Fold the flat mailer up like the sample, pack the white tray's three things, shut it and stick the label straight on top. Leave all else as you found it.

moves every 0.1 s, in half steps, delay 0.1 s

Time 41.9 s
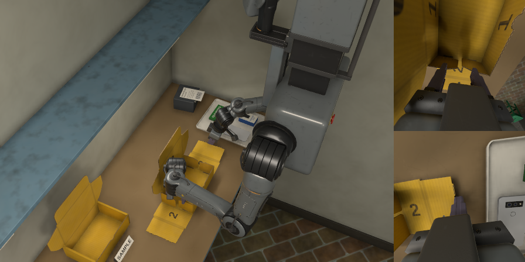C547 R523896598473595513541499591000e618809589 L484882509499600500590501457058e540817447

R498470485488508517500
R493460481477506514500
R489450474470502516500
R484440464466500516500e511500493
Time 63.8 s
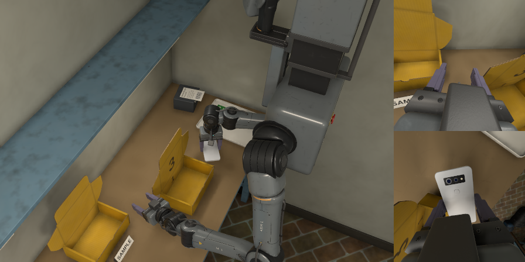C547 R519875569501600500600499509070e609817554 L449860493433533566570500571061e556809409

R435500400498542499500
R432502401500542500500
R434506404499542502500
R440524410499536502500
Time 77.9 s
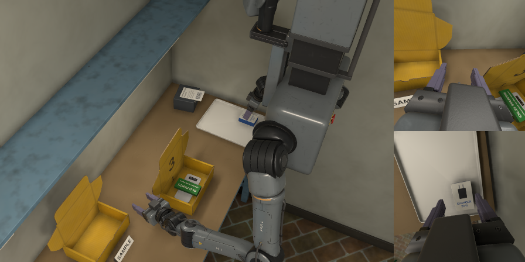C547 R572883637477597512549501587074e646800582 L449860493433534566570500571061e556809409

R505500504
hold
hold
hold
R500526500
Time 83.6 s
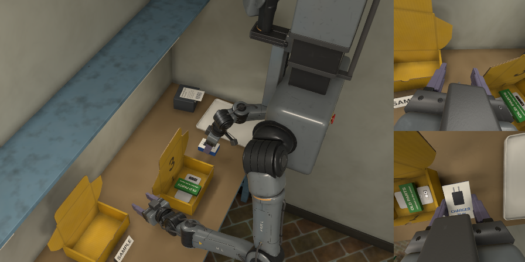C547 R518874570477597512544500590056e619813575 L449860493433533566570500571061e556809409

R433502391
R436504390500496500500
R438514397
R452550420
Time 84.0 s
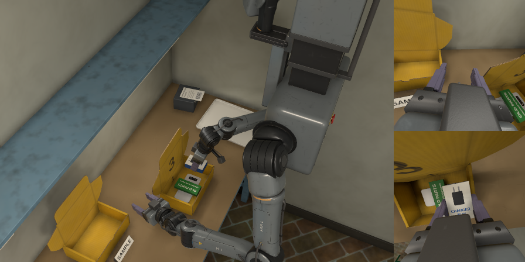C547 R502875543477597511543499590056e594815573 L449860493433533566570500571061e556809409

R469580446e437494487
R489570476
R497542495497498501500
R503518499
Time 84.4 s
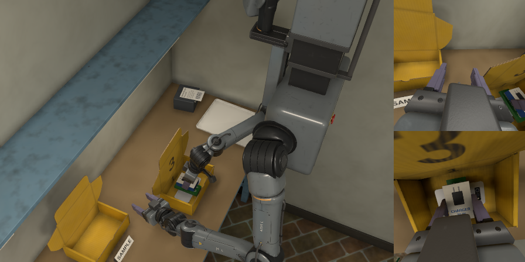C547 R495888533477597511543499590056e584814571 L449860493433533566570500571061e556809409

hold
R500500500
hold
R500500500500500500514
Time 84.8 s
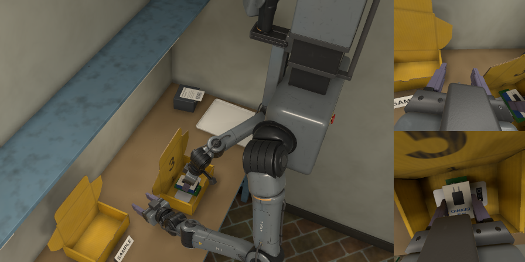C547 R496890533476597510542500591056e584814571 L449860493433534566570500571061e556809409

hold
R500498500 L497500501
R500484500
R503466505500502500492
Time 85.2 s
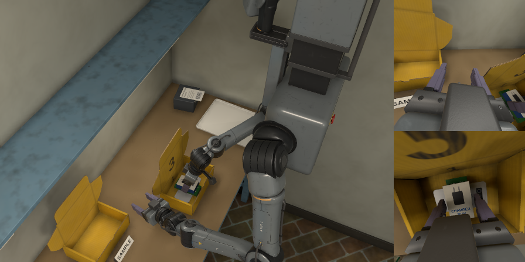C547 R496889533476597510542500591070e584814571 L448860493433533566570500571061e555809409

R516440522496506501500
R532422546491510503500
R553442573487516507500
R564472591483522507500
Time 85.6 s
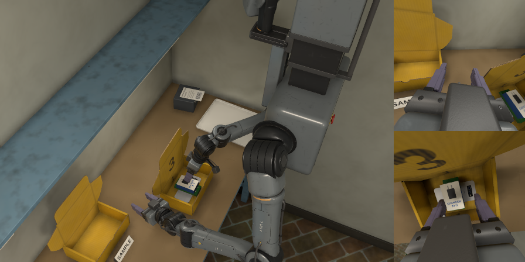C547 R500875540475597507547506588068e594815572 L448860493433533566571500571061e555809409

R568486599481522509500
R567488601481522509500e603496425
R566488604482522511500e571492407
R557488606489518515500e544490413
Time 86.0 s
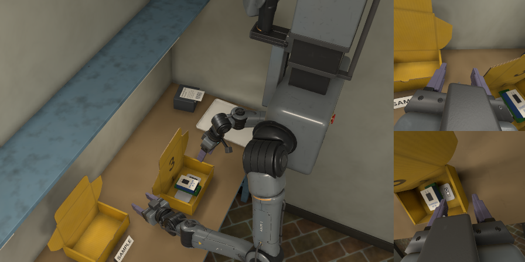C547 R515872562469595497560522577060e619815562 L449860493433534566570500571061e555809409

R523486595508502528500e554484500
R479482581527486542500e569478580
R451478569537476549500e560474588
R437476554542472553500
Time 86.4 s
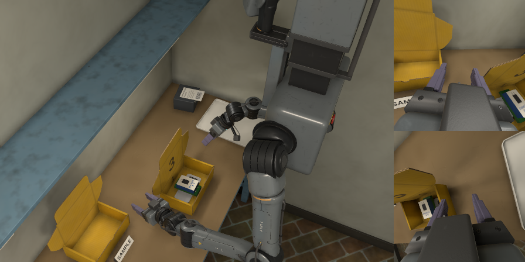C547 R517868581446584503551529581060e631812559 L449860493433533566570500571061e555809409

R434476544546470554500 L499500497498500499500
R434474542547470552500
R444474539542474547500
R452478531534478540500
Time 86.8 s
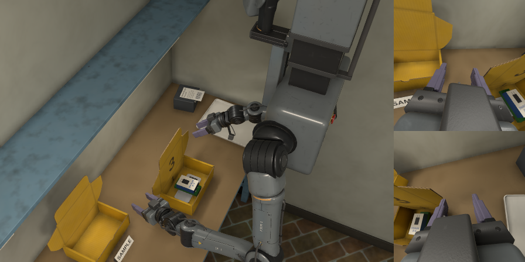C547 R503863591417555510522514597060e635809570 L449860493433534566570500571061e555809409

R466486521525484529500
R477490514515490519500
R487496507509494511500
R495498503
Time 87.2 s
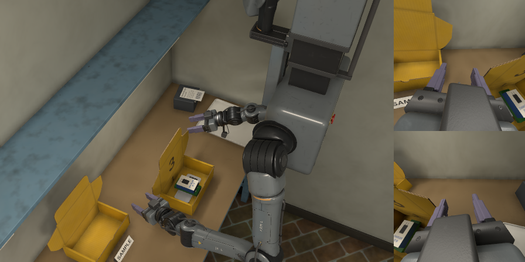C547 R496860595407535508509501600060e631809575 L449860493433534566570500571061e555809409

hold
hold
hold
R492500485 L508500515
R488500471 L514500529
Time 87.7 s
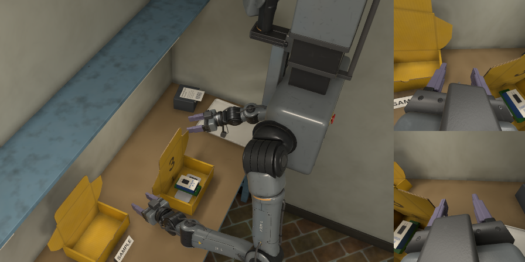C547 R495860594407535508509500600060e630810575 L449860494433534566571500571061e556809410

R491500474 L513500525
R499500483 L510500514
R506500487 L514500502
R512500489 L518500497
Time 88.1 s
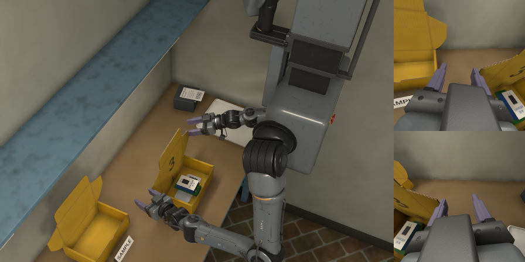C547 R494860590407535508509500600060e630810573 L451860498433534566570500571060e557810412

R515500486 L522500496
R516500482 L523500499
R518500476 L529500501
R519500472 L534502504
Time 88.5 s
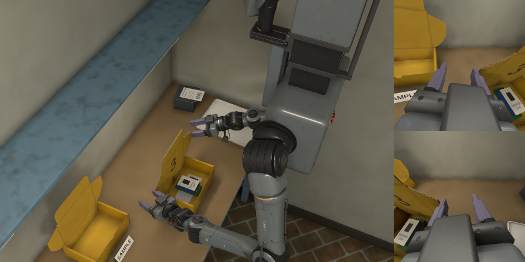C547 R498860587407535509510500600059e634809571 L456860496433534566570501571059e561809410

R518500464499494502500 L539502510502506501500
R511500457499488502500 L540500519502512501500
R501502456498478499500 L537502528500522500500
R492502458500466500500 L529504534498534499500
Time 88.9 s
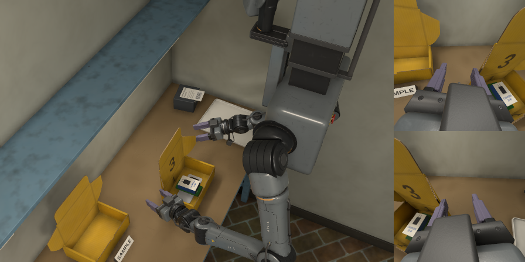C547 R502860580406534503503500600060e637808570 L463859498437533570574500567060e564807408

R482500463500450500500 L518502537500550500500
R477500468500438500500 L510500537500564500500
R472500468500432500500 L508498542498568499500
R470500463500430500500 L510500547498570499500
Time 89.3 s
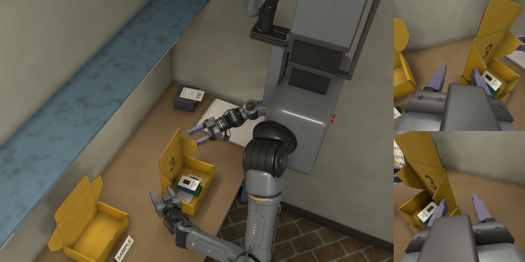C547 R498860572412534467465500594060e631806586 L467860506469534589595501533060e547805401

R471500459501430498500 L515500551500570500500
R470500455501432498500 L515500551500568500500
R471498451500440500500 L521500553498560499500
R474498450500448500500 L521498553498552499500
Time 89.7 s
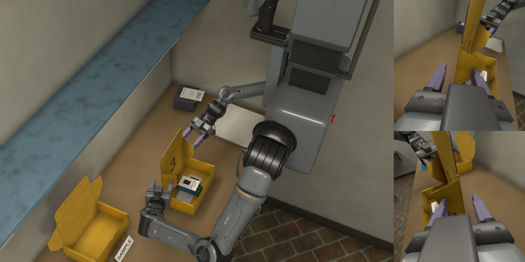C547 R492860563440534428423500564060e604802604 L471860517517534593598501482061e515802409

R475498452501462498500 L522498551500538500500
R472496462500476500460 L513498546500524500460
R486500472500488500460 L509502526498512499460
R493504489501496498460 L498500506500502500460
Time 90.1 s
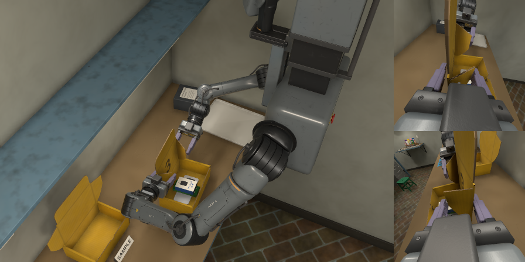C547 R487859555459534415410500543060e581797605 L474860527540534585591500458061e498797426

R497504497500500500460 L496502499500500500500
R494502500500500500465 L493500502
R493500502 L492500504499500502460
R492498504 L492498504499500502490
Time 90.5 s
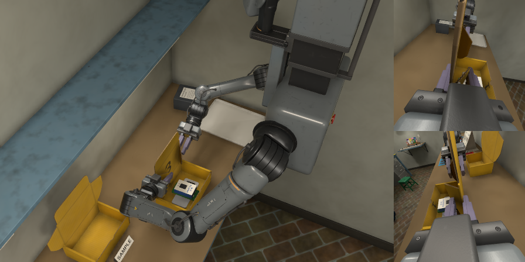C547 R486860554460534415409501542012e577797604 L473860527540534585591500458029e496797428

R499498502500500500497 L497500503500500500490
L499500502500498500493
R498498499
hold
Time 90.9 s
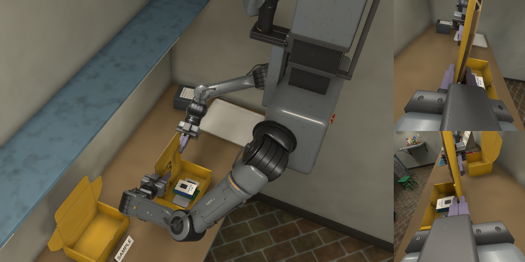C547 R485860555461534415409500542004e577796605 L473860527540534585591500458026e496796429

hold
R497500501500502500509
hold
R500500500
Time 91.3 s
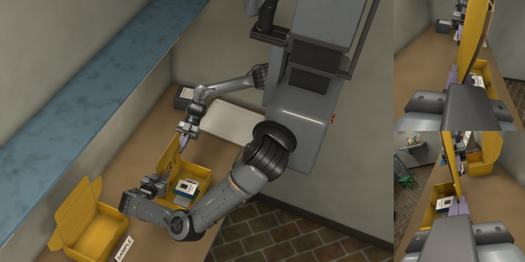C547 R485860554461534415409500542004e576796604 L473860527540534585590500457013e496796429

hold
hold
R500500500500500500517 L499502502500498500510
L499502502500498500509
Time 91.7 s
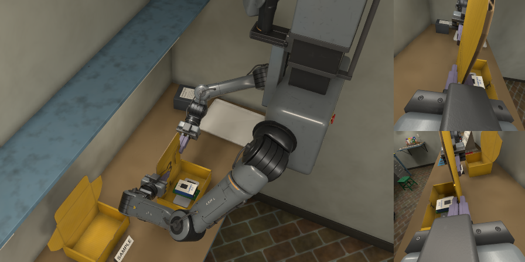C547 R485860554460534415409500542012e577797604 L473860527540534585590500457013e496796429

L499500502
hold
hold
hold
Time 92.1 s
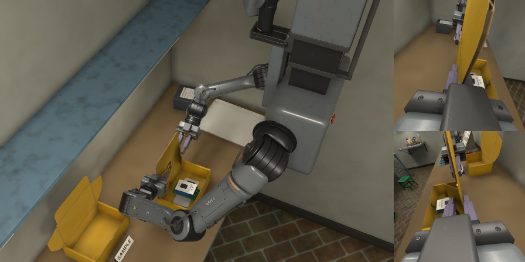C547 R485860554460534415409500542022e577796605 L473860527540534585591500458013e496796429

hold
hold
R502500501 L501500498
R506500502 L499500489
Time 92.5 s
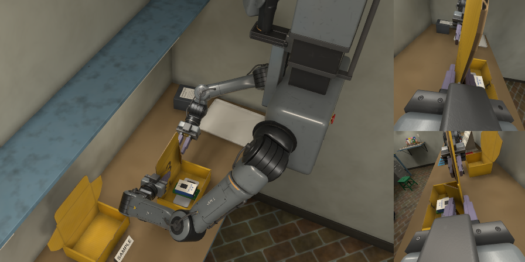C547 R485860554460534415409500542022e577796605 L473860527540534585591500458022e496796429

R512500508500500500511 L496500474500500500512
R519500519 L488500452
R525500529500500500517 L480500435499500502518
R527500534 L473500425
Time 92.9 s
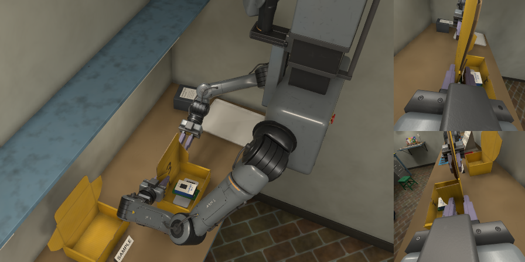C547 R488860557460534415409500542022e579796606 L471860520540534585591500458023e496795425

R525502539 L467500418
R524500545 L462500415
R510504543508500496540 L487480429502502501515
R487514534522500490540 L533446460506508502500
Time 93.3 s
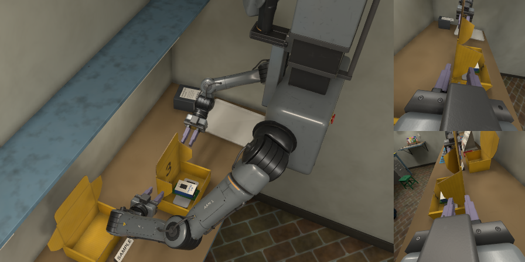C547 R494860567460535415409500542033e583794610 L464859502539535585591501458047e492790419

R470522530532500485540 L567422479505512504500
R463524532537500482539 L578408485506512506500
R458524535540500481500 L579404489508510509500
R460526534540500479500 L572406504505504518500
